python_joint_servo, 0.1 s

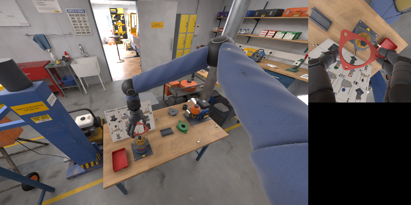R joints 103 7 -111 112 -68 4 48, 601 122 256, 1 0 -100, -82 57 -1, 111, tips 0 -70 177, 15 63 178, -15 63 178. Torso joints 877. Base. Camera 144 -2 883, 77 1 -64, 2 -100 0
arm.servo_j([1.793, 0.127, -1.931, 1.947, -1.195, 0.071, 0.833])
arm.gripper.move(0.111)
arm.move_thumb(0.000, -0.070, 0.177)
arm.move_index(0.015, 0.063, 0.178)
arm.move_middle(-0.015, 0.063, 0.178)
torso.move(0.877)
base.move(0.000, 0.000, 0.000)

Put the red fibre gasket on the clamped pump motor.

arm.servo_j([1.768, 0.094, -1.939, 1.937, -1.177, 0.046, 0.891])
arm.gripper.move(0.096)
arm.move_thumb(0.000, -0.058, 0.178)
arm.move_index(0.015, 0.054, 0.178)
arm.move_middle(-0.015, 0.054, 0.178)
torso.move(0.876)
